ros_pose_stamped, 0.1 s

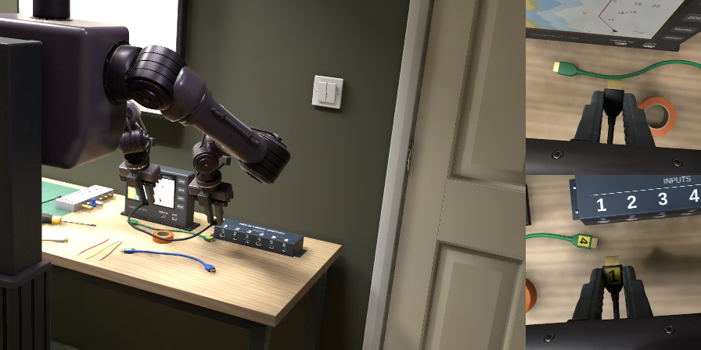R 548 -174 839, 37 -3 -93, -7 -100 1, 19. L 560 46 853, 41 -3 -91, -7 -100 0, 19. Base. Camera -1075 -833 1466, 92 30 -27, 33 -94 8
right_pose: {position: {x: 0.5477, y: -0.1739, z: 0.8391}, orientation: {x: 0.981, y: -0.036, z: 0.190, w: 0.011}}
right_gripper: {position: 0.0187}
left_pose: {position: {x: 0.5596, y: 0.0457, z: 0.8534}, orientation: {x: 0.977, y: -0.032, z: 0.210, w: 0.009}}
left_gripper: {position: 0.0187}
base: {forward: 0.0000, left: 0.0000, turn_left: 0.000}

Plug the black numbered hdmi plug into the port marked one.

right_pose: {position: {x: 0.5624, y: -0.1680, z: 0.8010}, orientation: {x: 0.983, y: -0.036, z: 0.180, w: 0.009}}
right_gripper: {position: 0.0015}
left_pose: {position: {x: 0.5647, y: 0.0399, z: 0.8365}, orientation: {x: 0.978, y: -0.032, z: 0.207, w: 0.012}}
left_gripper: {position: 0.0000}
base: {forward: -0.0001, left: 0.0000, turn_left: 0.000}
